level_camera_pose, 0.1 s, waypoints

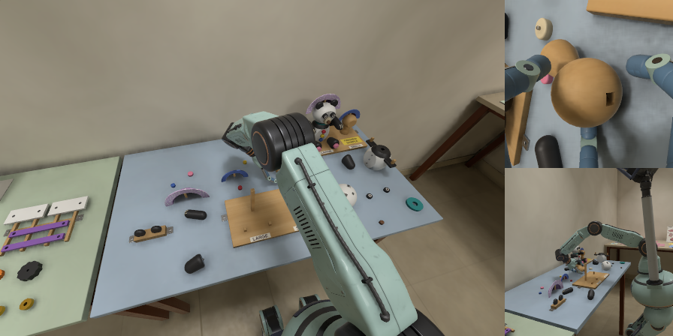R 125 643 522, 75 65 -11, -65 76 7, 75, tips 0 -45 146, 39 22 146, -39 23 146. Base. Head -13 50. Camera 678, 0 77 64, 100 0 0
R531661381575565489435576507075t500500500i500500500m500500500 B500500500 E500500

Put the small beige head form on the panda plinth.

R531661381575565489435576507055t500512500i490494500m510494500
